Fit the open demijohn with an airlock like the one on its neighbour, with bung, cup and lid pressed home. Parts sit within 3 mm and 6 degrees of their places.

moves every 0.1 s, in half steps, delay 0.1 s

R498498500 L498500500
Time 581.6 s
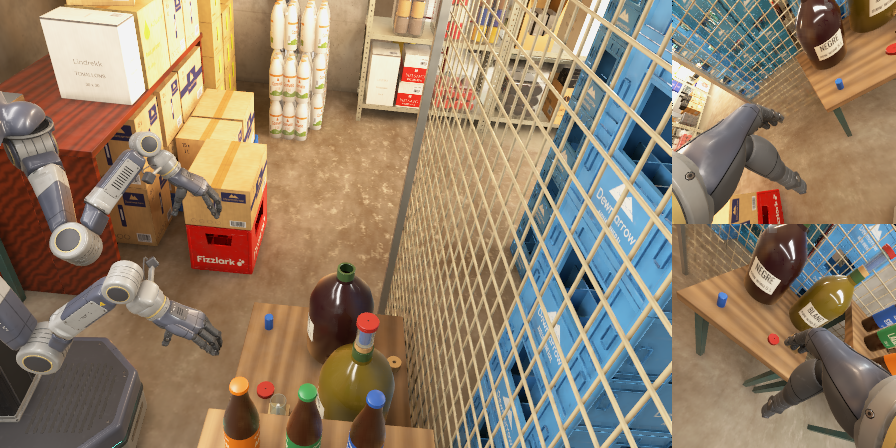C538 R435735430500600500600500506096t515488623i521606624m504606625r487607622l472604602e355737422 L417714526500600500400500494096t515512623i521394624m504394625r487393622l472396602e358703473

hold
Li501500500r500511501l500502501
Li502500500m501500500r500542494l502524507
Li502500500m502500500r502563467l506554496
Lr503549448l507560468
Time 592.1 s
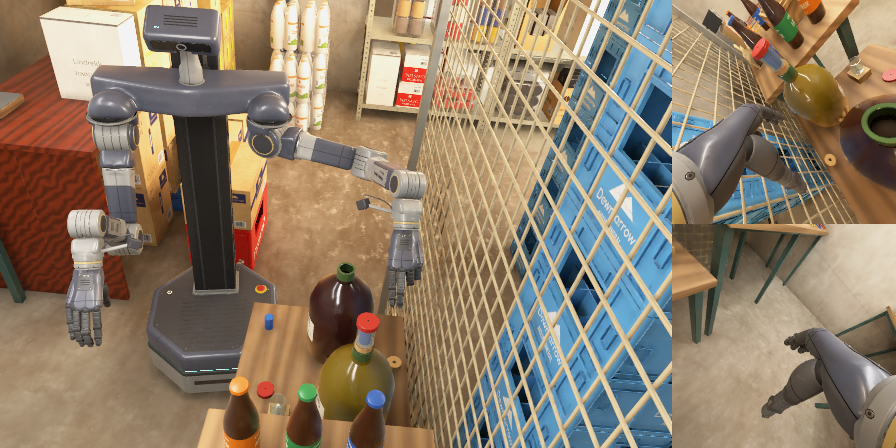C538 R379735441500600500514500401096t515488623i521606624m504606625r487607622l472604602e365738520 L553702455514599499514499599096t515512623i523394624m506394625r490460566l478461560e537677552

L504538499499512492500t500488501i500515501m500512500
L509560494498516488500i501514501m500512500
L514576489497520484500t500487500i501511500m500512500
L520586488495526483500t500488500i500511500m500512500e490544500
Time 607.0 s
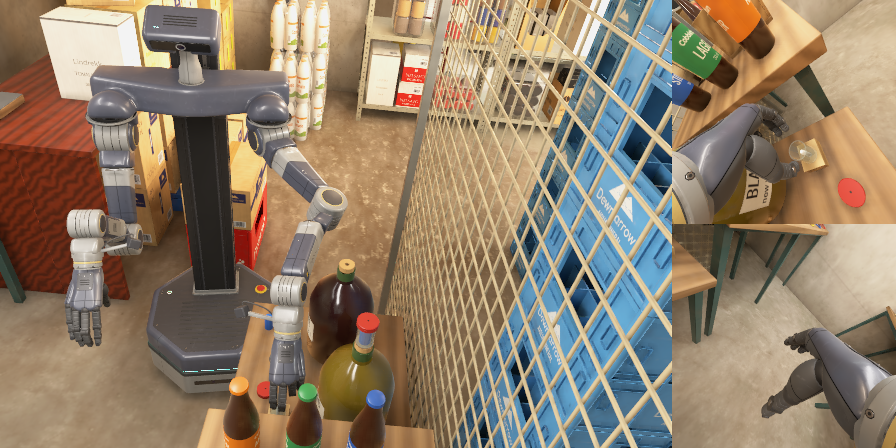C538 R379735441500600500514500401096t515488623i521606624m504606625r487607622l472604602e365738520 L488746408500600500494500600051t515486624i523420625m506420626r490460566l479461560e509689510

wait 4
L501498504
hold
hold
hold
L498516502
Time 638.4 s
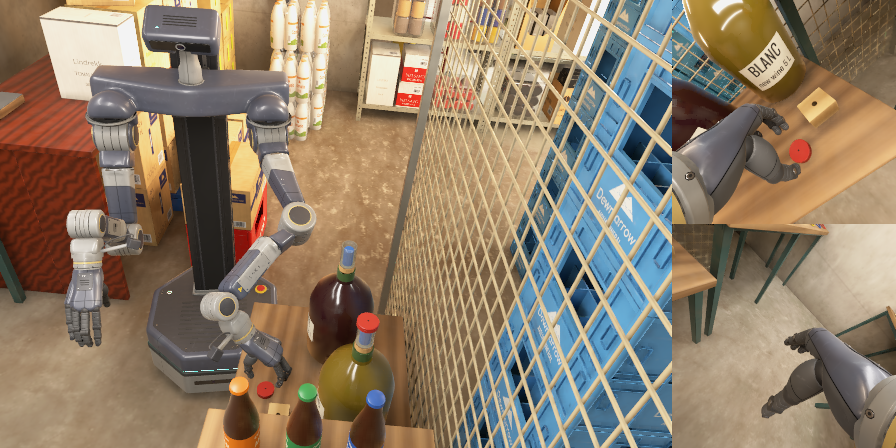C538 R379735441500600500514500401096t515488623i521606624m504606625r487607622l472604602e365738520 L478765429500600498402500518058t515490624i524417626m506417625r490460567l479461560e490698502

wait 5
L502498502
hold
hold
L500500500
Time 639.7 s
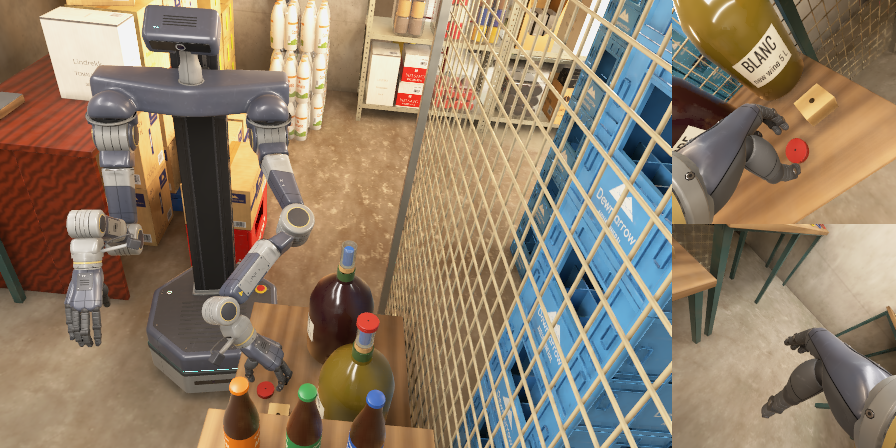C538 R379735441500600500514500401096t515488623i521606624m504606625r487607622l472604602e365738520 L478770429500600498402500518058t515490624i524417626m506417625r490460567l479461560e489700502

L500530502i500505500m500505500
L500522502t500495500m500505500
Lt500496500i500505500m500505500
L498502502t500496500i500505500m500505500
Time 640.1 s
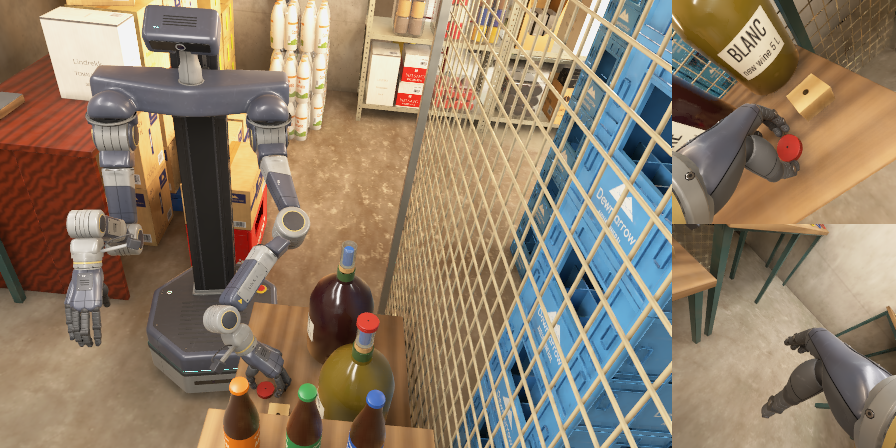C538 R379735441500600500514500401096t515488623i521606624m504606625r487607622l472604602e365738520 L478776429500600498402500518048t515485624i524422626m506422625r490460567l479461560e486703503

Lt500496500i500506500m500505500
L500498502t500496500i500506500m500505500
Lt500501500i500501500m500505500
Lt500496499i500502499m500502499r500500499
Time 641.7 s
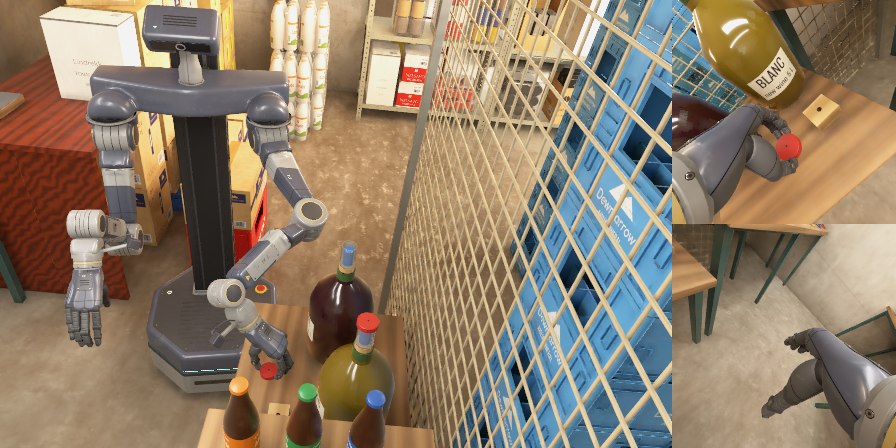C538 R379735441500600500514500401096t515488623i521606624m504606625r487607622l472604602e365738520 L480756431500600498405500530038t515481624i524428625m506428625r490459558l478460553e497696505

L521402519500518500500e550458518
L524404520500518500500e548456520
L528404524502516500500r499499499e547456524
L531406525502516500500e541458523
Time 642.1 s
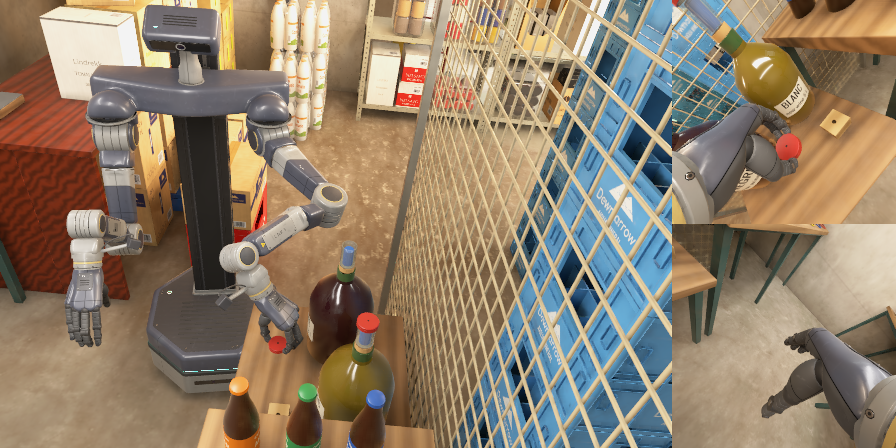C538 R379735441500600500514500401096t515488623i521606624m504606625r487607622l472604602e365738520 L486734435500600498410501543038t515481624i524428625m506428625r490458557l478459551e509686509

L531408527500516500500e542458529
L532408531500516500500e538458530
L534408533500516500500e536462534
L538412534500516500500e535460537
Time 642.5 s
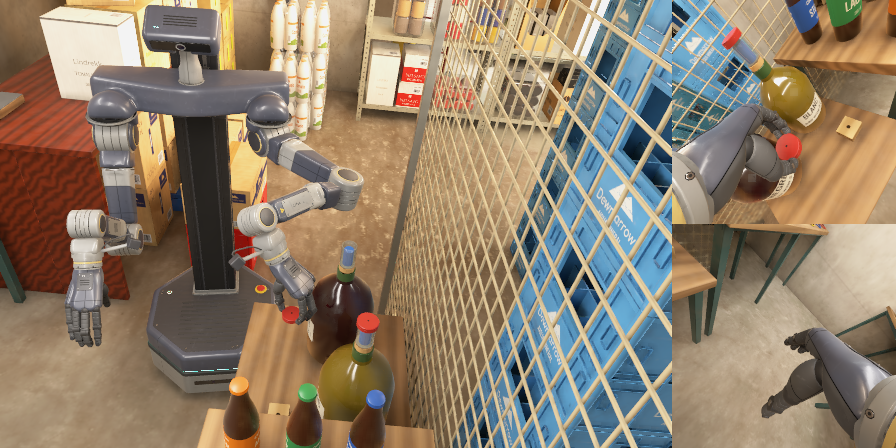C538 R379735441500600500514500401096t515488623i521606624m504606625r487607622l472604602e365738520 L493714441500600498416501554038t515481624i524428625m506428625r490458556l478459551e519677516

L539414536500516502500e535460541
L541416538500516502500
L543418539500516500500
L546422545500516500500
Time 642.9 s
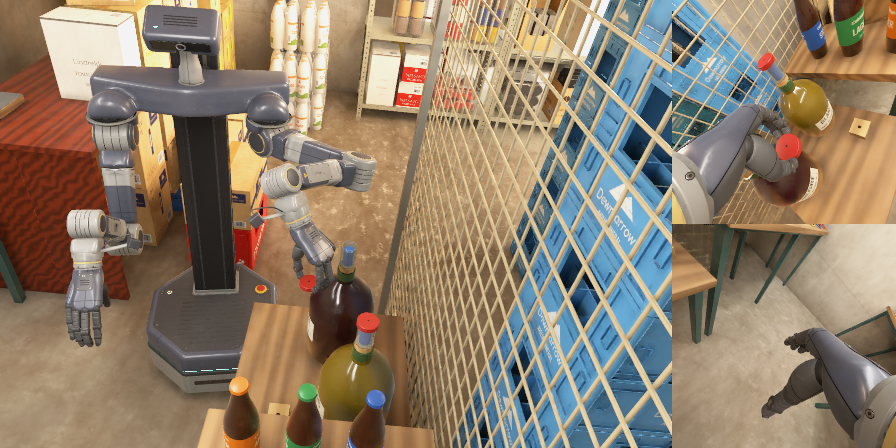C538 R379735441500600500514500401096t515488623i521606624m504606625r487607622l472604602e365738520 L502695449499600498423500564038t515481624i524428625m506428625r490458556l478459551e527669526

L549424548500518500500e528472556
L554430552500518500500e527478560
L556438553500520500500e522486559
L554456554500520500500e521496561
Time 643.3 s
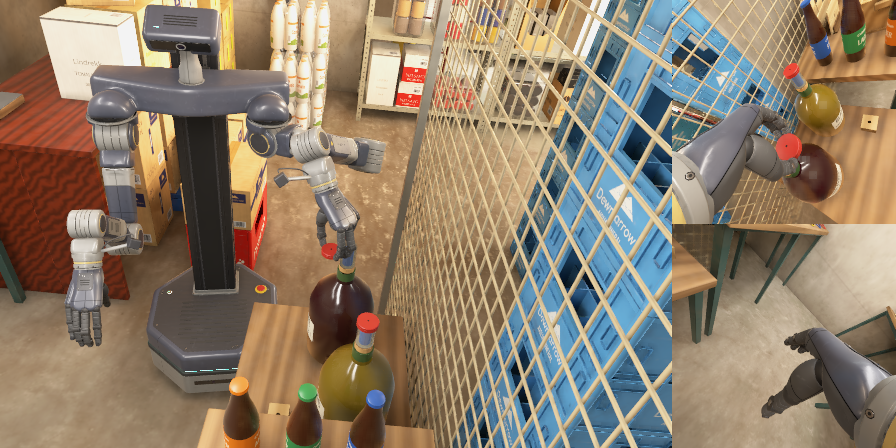C538 R379735441500600500514500401096t515488623i521606624m504606625r487607622l472604602e365738520 L514679460498600498432500574038t515481624i524428625m506428625r490458556l478459551e533663538

L549474550500520498500
L534496535500516498500
L518512519500512500500t503478495r500499499
L505510507
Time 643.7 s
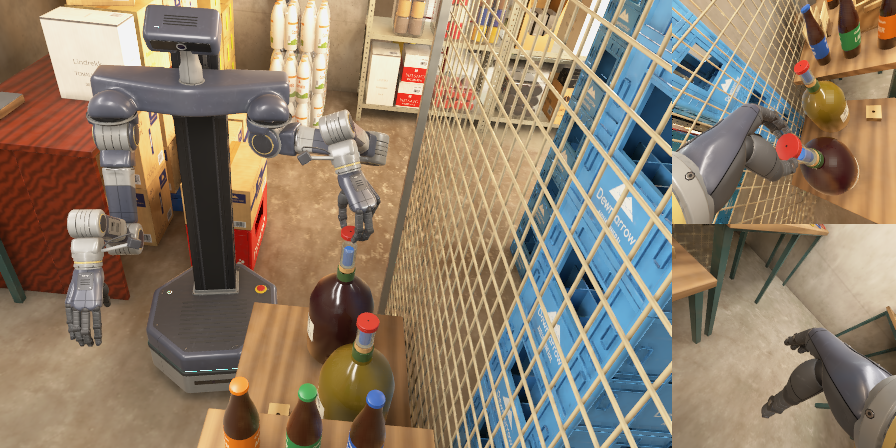C538 R379735441500600500514500401096t515488623i521606624m504606625r487607622l472604602e365738520 L523675469499600498443501582038t515481624i524428625m506428625r490458556l478459551e537665551

hold
hold
L496498503
hold
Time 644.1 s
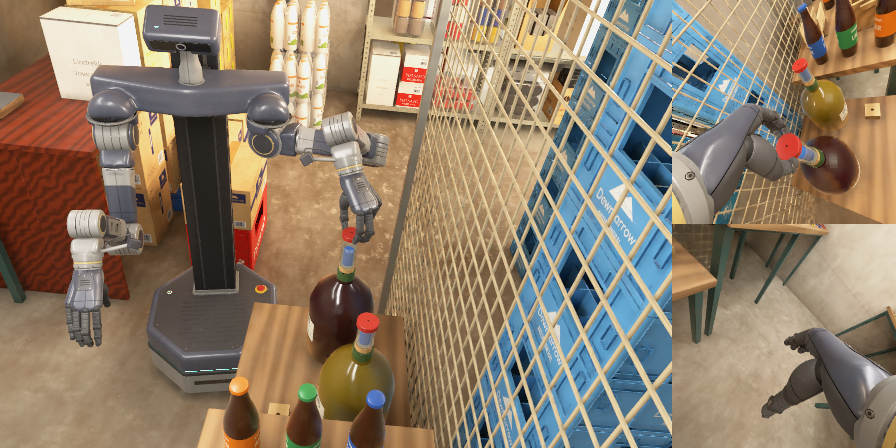C538 R379735441500600500514500401096t515488623i521606624m504606625r487607622l472604602e365738520 L524676469499600498444500583038t516480624i524428625m506428625r490457556l478459551e538667553

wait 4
L498500502
hold
hold
hold
L496512503
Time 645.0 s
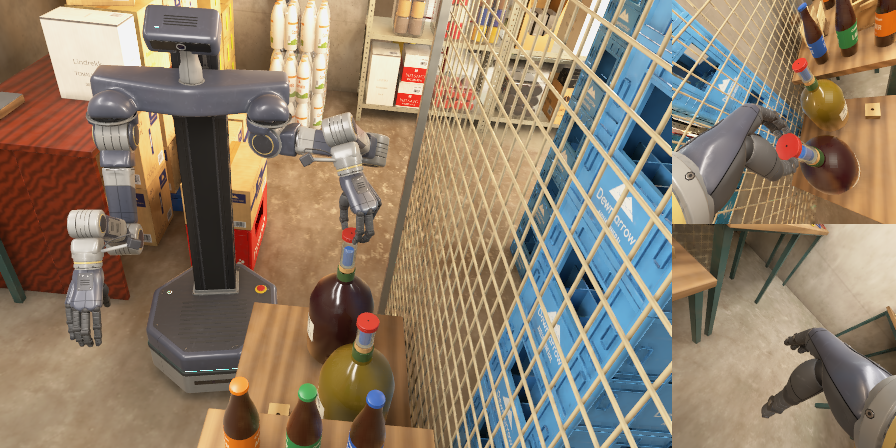C538 R379735441500600500514500401096t515488623i521606624m504606625r487607622l472604602e365738520 L524676469499600498444500583038t516480624i524428625m506428625r490457556l478459551e538667553

L496526503
L498528502
L496524503500502500500
L496520503
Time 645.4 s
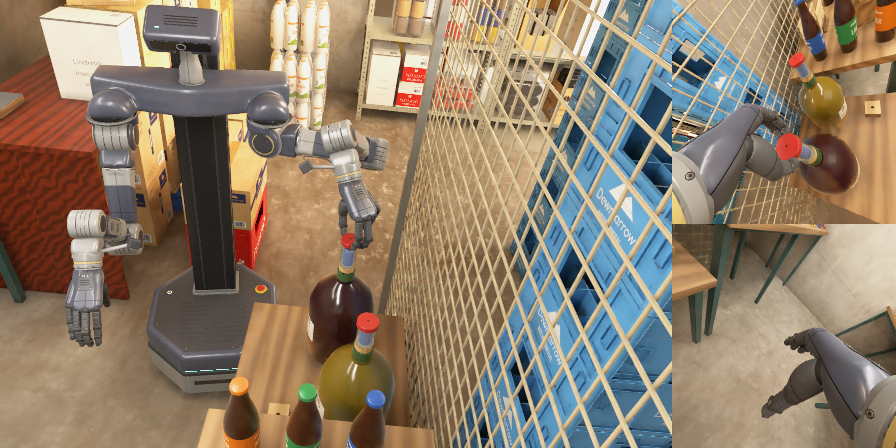C538 R379735441500600500514500401096t515488623i521606624m504606625r487607622l472604602e365738520 L524682469499600499444500583038t516480624i524428625m506428625r490457556l478459551e538670554

L498514500
L498506500
L498502502
hold
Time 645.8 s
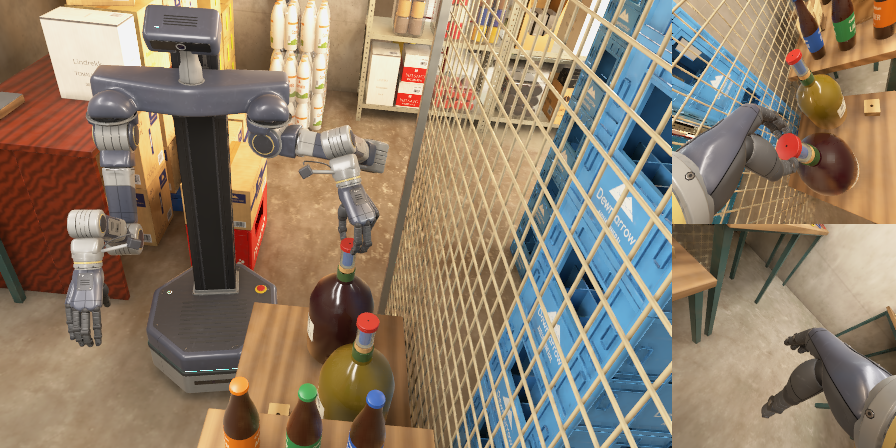C538 R379735441500600500514500401096t515488623i521606624m504606625r487607622l472604602e365738520 L524684469499600498445501583038t516480624i524428625m506428625r490457556l478459551e538672554

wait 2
Lt501489498i499506499m500505499
Lt500499500i500501500m500501500
Lt500501500i500498500m500499500
Lt500502500i500497500m500497500
Lt500502500i500497500m500497500
hold
Li500498500r500501502l500501501
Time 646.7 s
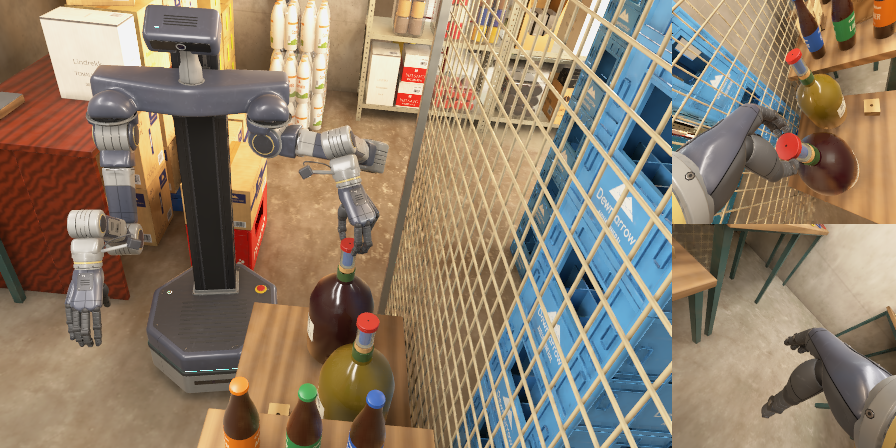C538 R379735441500600500514500401096t515488623i521606624m504606625r487607622l472604602e365738520 L524685469499600499445500583044t516484624i524424625m506424625r490457556l478459551e538673554

Lm500499500r500502504l500501503
L496492503t499501500i500498500m500497500l501502506
L496484503r500501506
L498480500
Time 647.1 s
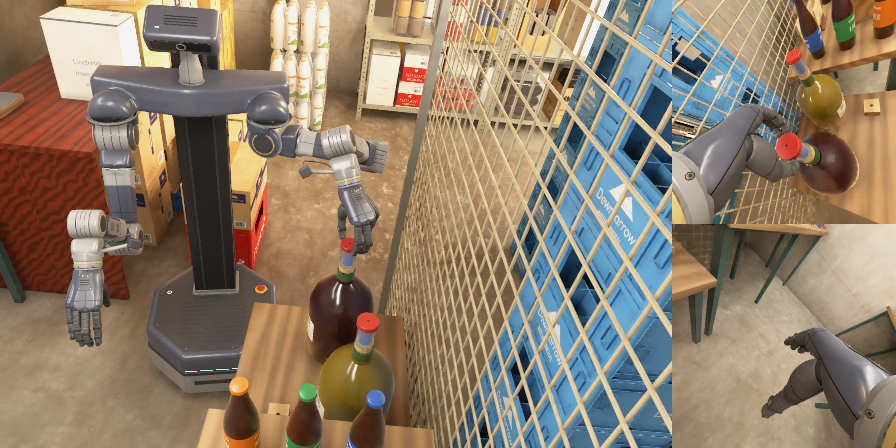C538 R379735441500600500514500401096t515488623i521606624m504606625r487607622l472604602e365738520 L523684469499600499445500583047t515484624i524422625m507422625r490459560l478461555e538672554

L498480500r500500504l500500502e501482496
L498484502502500498500t500495500i500505500m500505500r500500503l500500503
L498494502
L496500501502500498500t500495500i500505500m500505500
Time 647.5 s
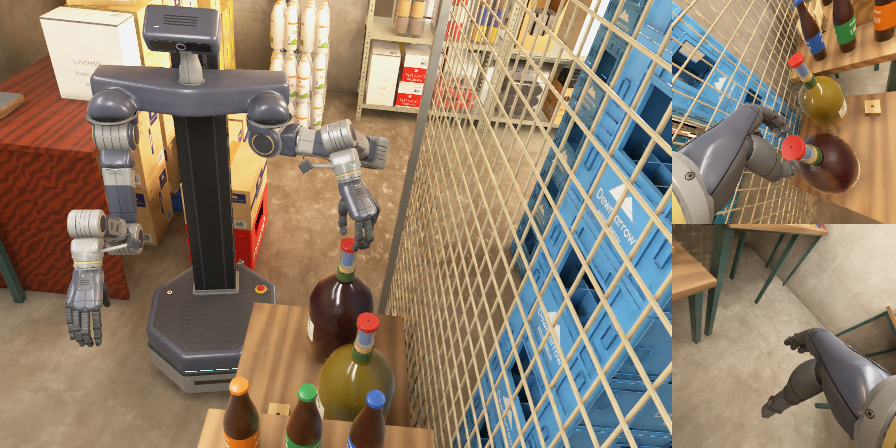C538 R379735441500600500514500401096t515488623i521606624m504606625r487607622l472604602e365738520 L524681469499600499445500583043t515483624i524425625m507424625r490459565l478461559e538669554

Lt500496500i500505500m500505500
L498498502t500496500i500505500m500505500
Lt500496500i500505500m500505500
Lt500496500i500505500m500505500
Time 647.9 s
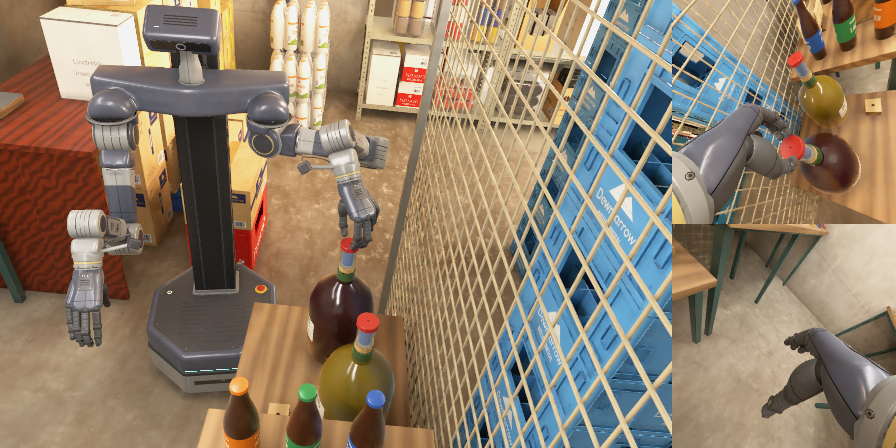C538 R379735441500600500514500401096t515488623i521606624m504606625r487607622l472604602e365738520 L523681469500600500445500583032t515477624i524431625m506430625r490459566l478461560e538669553

Lt500496500i500505500m500505500
Lt500496500i500506500m500505500
Lt500496500i500506500m500505500
Lt500496500i500506500m500505500
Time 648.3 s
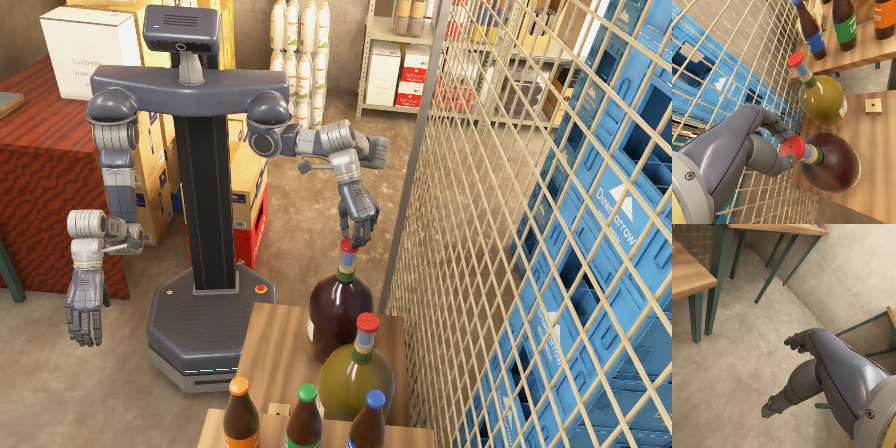C538 R379735441500600500514500401096t515488623i521606624m504606625r487607622l472604602e365738520 L523681469500600500445500583021t515473624i524438626m506436625r490459566l478461560e538669553

Lt500496500i500506500m500505500
Lt500495500i499506500m500505500
Lt500495500i499506500m500505500
Lt500495500i500506500m500505500
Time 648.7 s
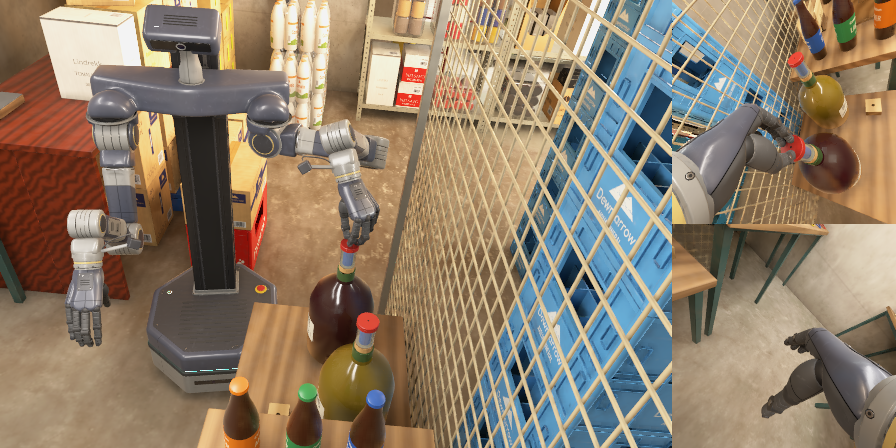C538 R379735441500600500514500401096t515488623i521606624m504606625r487607622l472604602e365738520 L523681469500600500445500583008t515467624i524445626m506443625r490459566l478461560e538669553

Lt500495500m500505500
L498502502t500495500m500504500
L496512503t499495500m500503500
L497520505t499495500
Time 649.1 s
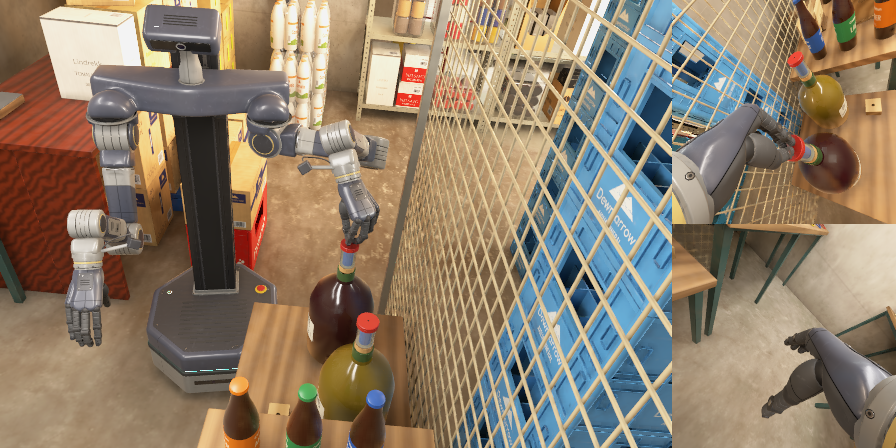C538 R379735441500600500514500401096t515488623i521606624m504606625r487607622l472604602e365738520 L523681469500600500445500583000t515462625i524450626m506449625r490459566l478461560e538669553

L497530505t500495499i499502499m500503499
L499538504t501491497i498504498m499504498r500500498l501500498
L501548504t501489495i498506497m499506497r500500497
L503552504t502485494i498508497m499508496l501500497
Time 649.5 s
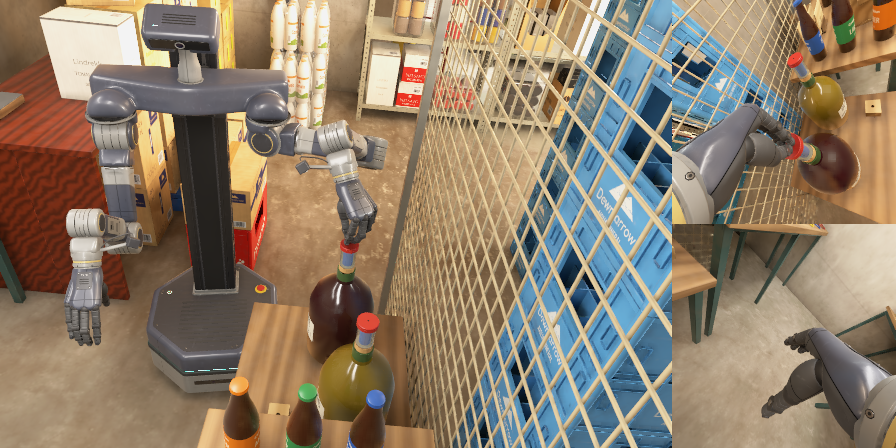C538 R379735441500600500514500401096t515488623i521606624m504606625r487607622l472604602e365737520 L522682470501600498445502583000t514458624i524449626m506450625r490459565l479461558e538671554

Lt502484494i498509496r500500497
Lr500500497l501499498
Ll501499498
Lr500500497l500500498
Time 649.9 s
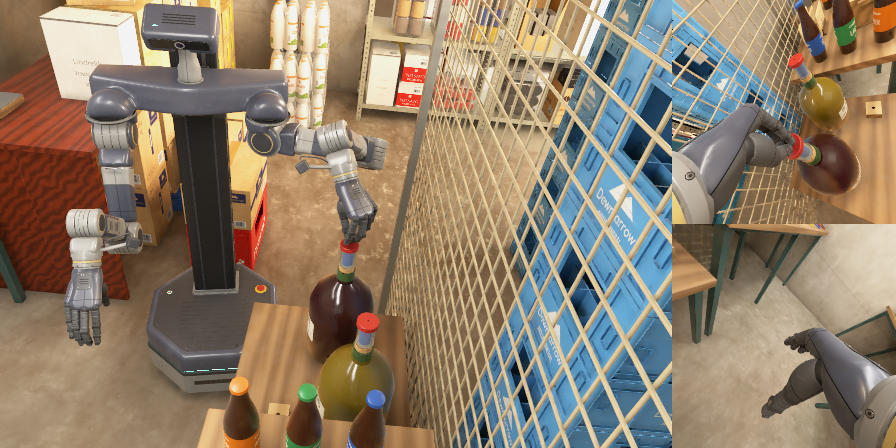C538 R379735441500600500514500401096t515488623i521606624m504606625r487607622l472604602e365737520 L523682470501600496445504583000t515457624i524450625m506451624r490459561l479460555e538672555

Ll500500498
hold
Li497508497r500499498l500499498
hold
L504542499t504473486i495514493m499513492r500499499l500499499
L506526497t507458472i493523487m498520486r500499499
L506502501t506465479i496516492m499514490r500499500l500500501e501486496
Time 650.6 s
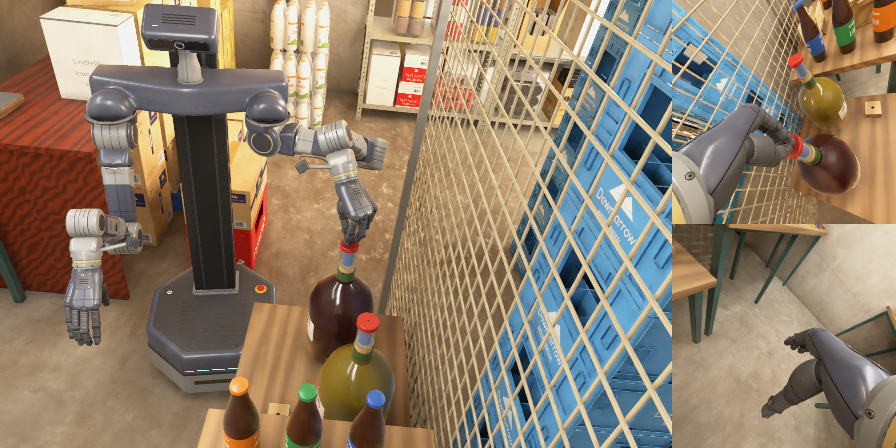C538 R379735441500600500514500401096t515488623i521606624m504606625r487607622l472604602e365738520 L522682470501600497445503583000t515456623i523450625m506451624r490459557l478459552e538672554

L508474509t502499500i502487504m501486503r500501502e500474500
L512454532t500544505i504457504m501459505r500501506l501502505e503476518
L513452565t500557502i501448499m501449502l500501503e506480546
L514464581t500551498i499464497m500462499r500500503l500501502e507478576
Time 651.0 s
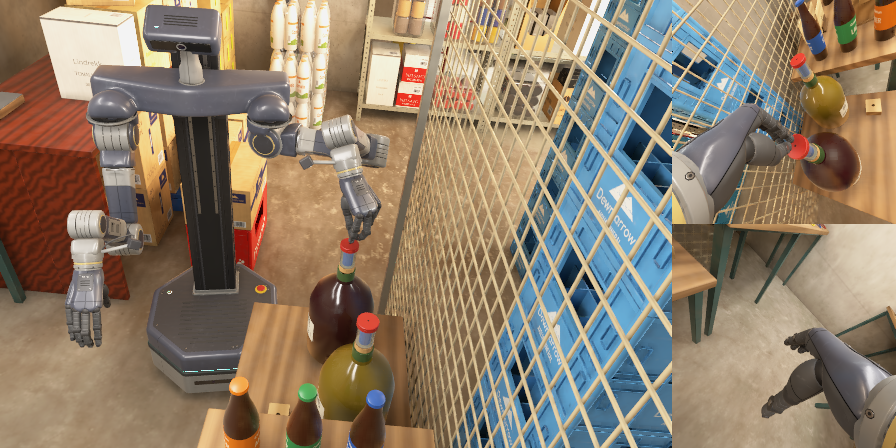C538 R379735440500600500514500401096t515488623i521606624m504606625r487607622l472604602e365737520 L525677472500600500445500583011t515462625i525434629m506436627r490459560l478460554e538667555

L515472577i498481495m500479496r500500502l500500502e501472579
L513478561i499493498r500500502e498474569
L507482543e495476552
L504488526r500500502l500500502
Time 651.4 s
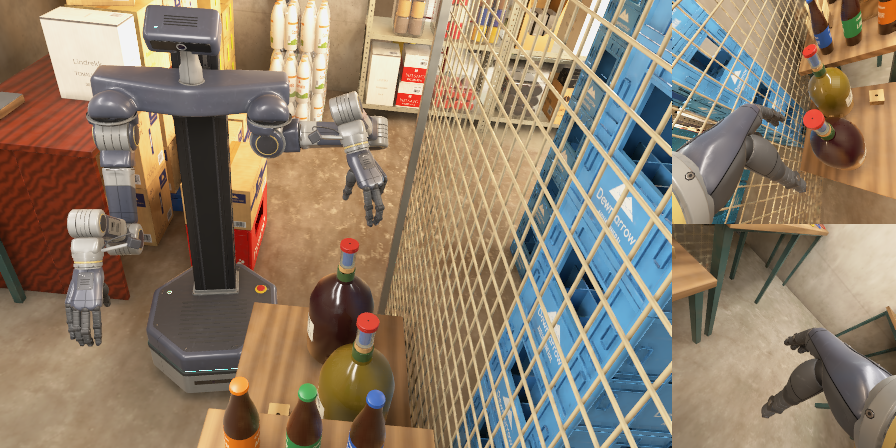C538 R379735441500600500514500401096t515488623i521606624m504606625r487607622l472604602e365738520 L528671488500600500445500583096t515512623i524395625m506395625r490459564l478461557e539662571

L500496512
hold
Ll501500501
hold
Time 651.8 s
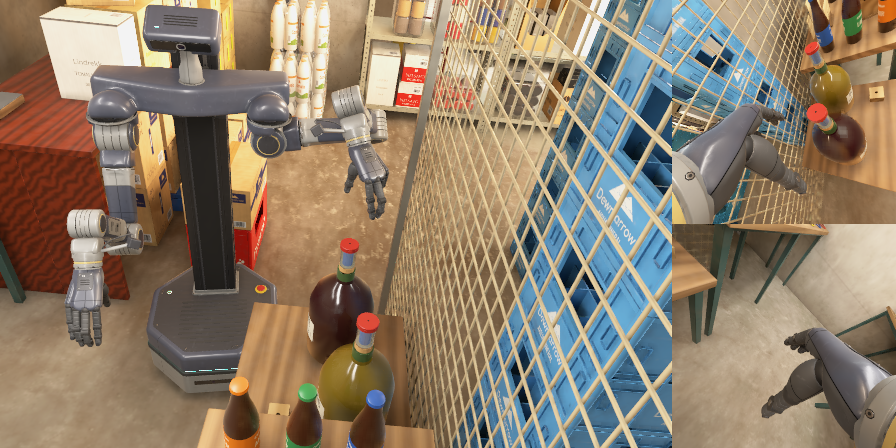C538 R379735441500600500514500401096t515488623i521606624m504606625r487607622l472604602e365738520 L529669491500600500445500583096t515513623i524394624m506394625r490459566l478461559e538660575

hold
hold
hold
hold
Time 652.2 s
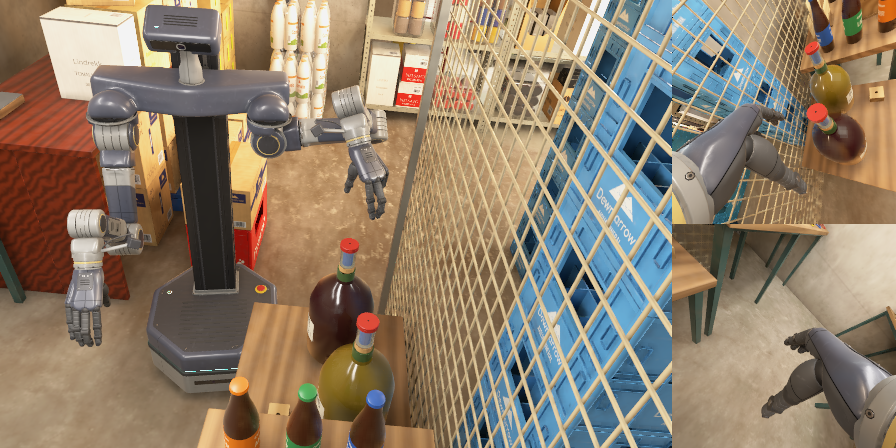C538 R379735441500600500514500401096t515488623i521606624m504606625r487607622l472604602e365738520 L529669491500600500445500583096t515513623i524394624m506394625r490459566l479461560e538660575

hold
hold
